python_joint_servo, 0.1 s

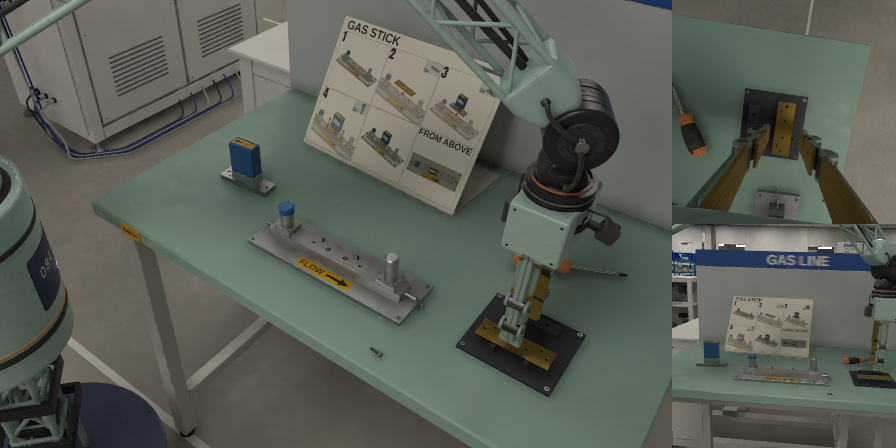R joints 21 55 78 0 48 27, 901 -329 964, -1 0 -100, -74 -67 0, 56. Torso joints 221. Camera 499 -928 1692, 14 76 -63, 98 -18 0
arm.servo_j([0.361, 0.955, 1.360, 0.000, 0.832, 0.473])
arm.gripper.move(0.056)
torso.move(0.221)

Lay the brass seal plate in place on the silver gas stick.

arm.servo_j([0.360, 0.967, 1.365, -0.001, 0.814, 0.474])
